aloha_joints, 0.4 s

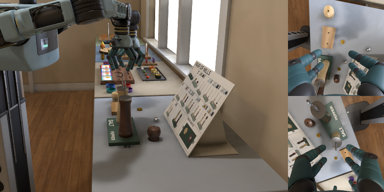R joints 106 0 -97 87 -74 84 98, 388 97 266, 0 0 -100, -98 21 0, 48, tips 18 -32 131, 19 33 131, -19 32 131, -19 -32 131. L joints 119 74 -119 123 -84 86 69, 392 295 232, -1 0 -100, 92 39 -1, 59, tips 19 35 120, 19 -40 126, -19 -39 124, -19 40 126. Torso joints 753. Base. Camera 606 -1130 542, -10 95 -31, 99 11 1
[2.077, 1.298, -2.077, 2.147, -1.463, 1.493, 1.210, 0.53, 0.019, 0.035, 0.120, 0.019, -0.040, 0.126, -0.019, -0.039, 0.124, -0.019, 0.040, 0.126, 1.843, -0.009, -1.693, 1.516, -1.293, 1.463, 1.708, 0.43, 0.018, -0.032, 0.131, 0.019, 0.033, 0.131, -0.019, 0.032, 0.131, -0.019, -0.032, 0.131, 0.753, 0.000, 0.000, 0.000]

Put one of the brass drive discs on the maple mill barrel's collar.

[1.806, 1.112, -2.170, 1.938, -1.616, 1.168, 1.488, 0.32, 0.019, 0.026, 0.111, 0.019, -0.027, 0.112, -0.019, -0.027, 0.111, -0.019, 0.027, 0.112, 1.843, -0.009, -1.694, 1.516, -1.293, 1.462, 1.709, 0.43, 0.018, -0.032, 0.131, 0.019, 0.032, 0.131, -0.019, 0.032, 0.131, -0.019, -0.032, 0.131, 0.754, 0.000, 0.000, 0.000]
